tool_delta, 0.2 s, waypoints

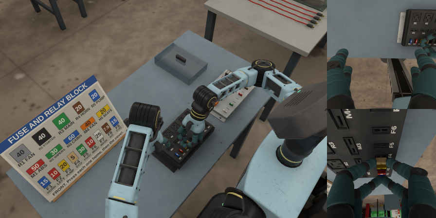R 76 949 501, -28 89 -36, 74 -4 -67, 13, tips 19 -15 130, 19 14 130, -19 6 128, -19 -6 128. L -55 772 365, 0 100 0, 66 0 75, 112, tips 19 66 131, 19 -66 131, -19 -66 131, -19 66 131. Base. Camera 1026, -1 82 58, 100 2 0

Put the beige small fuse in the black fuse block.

R503500507500500500487t500519491i500470483m500480487r500520487 L500500500500500500500 B500500500
